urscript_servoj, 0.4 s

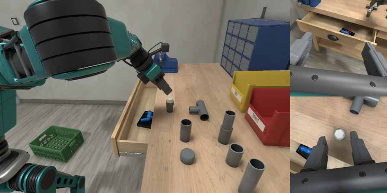R joints 62 124 -71 128 -115 65 76, 266 -583 276, 29 -49 -82, -86 -51 0, 43. L joints 57 26 -27 139 -106 79 12, 335 -10 452, 31 -88 -37, -95 -28 -12, 94. Torso joints 165. Camera -265 -601 536, 86 15 -48, 14 -99 -6
servoj([1.0809, 2.1640, -1.2401, 2.2291, -2.0146, 1.1297, 1.3277]) # right
rq_move(138) # right
servoj([0.9880, 0.4460, -0.4765, 2.4253, -1.8520, 1.3829, 0.2140]) # left
rq_move(0) # left
set_torso([0.165])

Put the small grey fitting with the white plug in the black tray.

servoj([1.0467, 2.0821, -1.3734, 2.1487, -2.1474, 1.0184, 1.4033]) # right
rq_move(111) # right
